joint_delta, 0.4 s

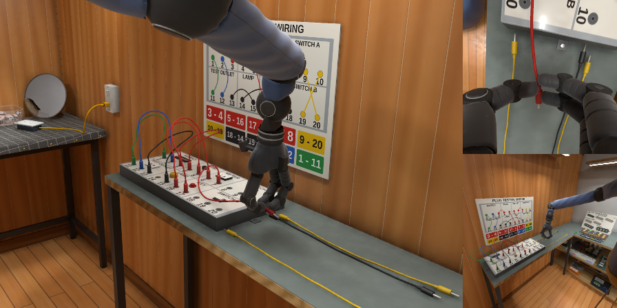R joints 69 38 -90 76 -67 -9 109, 843 -260 74, 3 12 -99, 96 28 6, 1, tips 0 -14 158, 15 6 160, -15 13 160. Torso joints 929. Base. Camera 244 -1148 546, 47 83 -30, 87 -49 1

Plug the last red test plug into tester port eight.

R469557590547526620618499t500506497i500495498m500494498 B500500500
